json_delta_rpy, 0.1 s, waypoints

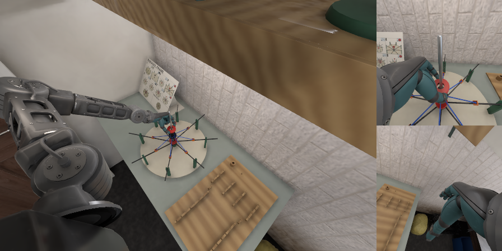R 362 -49 1299, 0 0 -100, 100 0 0, 96, tips 15 -12 123, 21 106 124, 4 106 125, -13 107 122. L 309 589 968, 33 -39 -86, -76 -64 0, 28, tips 15 -17 124, 15 -76 125, 6 -45 65, -10 -42 58. Base. Camera 190 70 1637, 25 58 -78, 92 -40 0

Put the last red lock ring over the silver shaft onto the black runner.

{"right": {"position": {"x": -0.4, "y": -0.3, "z": 1.0}}, "left": {"position": {"x": 0.6, "y": -1.4, "z": -3.9}, "rotation": {"roll": -0.5, "pitch": -0.5, "yaw": 0.0}, "grip": 0.14, "thumb": {"thumb_x": -0.8, "thumb_y": -7.0, "thumb_z": -1.0}, "index": {"index_x": 1.0, "index_y": 7.1, "index_z": -0.8}, "middle": {"middle_x": 0.0, "middle_y": 0.0, "middle_z": -0.1}, "ring": {"ring_x": 0.0, "ring_y": -0.8, "ring_z": -0.8}}, "base": {"forward": -0.8, "left": -0.1, "turn_left": 0.0}}
